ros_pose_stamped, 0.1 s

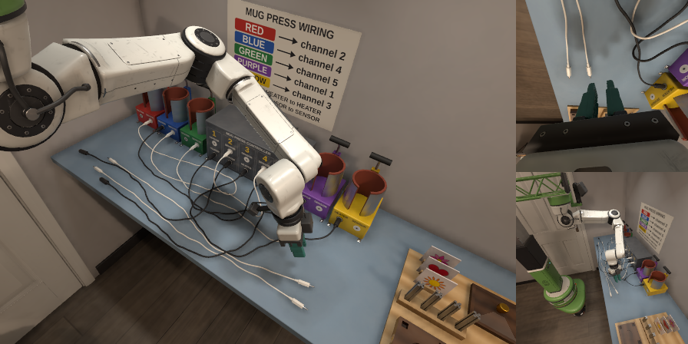R 639 -353 112, 14 -32 -94, 92 38 0, 20. Base. Camera 228 -443 736, 63 36 -69, 55 -83 8
pose: {position: {x: 0.6390, y: -0.3527, z: 0.1118}, orientation: {x: 0.548, y: 0.817, z: -0.098, w: 0.149}}
gripper: {position: 0.0197}
base: {forward: 0.0000, left: 0.0000, turn_left: 0.000}

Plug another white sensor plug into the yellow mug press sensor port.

pose: {position: {x: 0.6170, y: -0.3714, z: 0.1005}, orientation: {x: 0.590, y: 0.788, z: -0.105, w: 0.140}}
